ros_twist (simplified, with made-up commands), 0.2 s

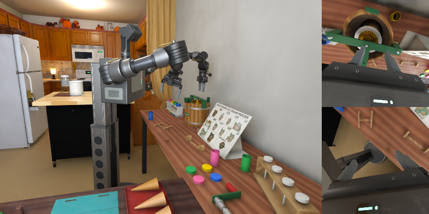R 351 28 338, -19 31 -93, 95 -16 -25, 110. L 559 462 319, -1 0 -100, 44 -90 0, 56. Base. Camera 547 -1177 519, -20 95 -22, 98 21 3

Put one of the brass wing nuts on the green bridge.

right_twist: {linear: {x: -0.017, y: -0.012, z: -0.045}, angular: {x: -0.34, y: -0.50, z: 0.97}}
right_gripper: {position: 0.110}
left_twist: {linear: {x: 0.000, y: 0.000, z: 0.000}, angular: {x: 0.00, y: 0.00, z: 0.00}}
left_gripper: {position: 0.056}
cmd_vel: {linear: {x: 0.000, y: 0.000}, angular: {z: 0.00}}
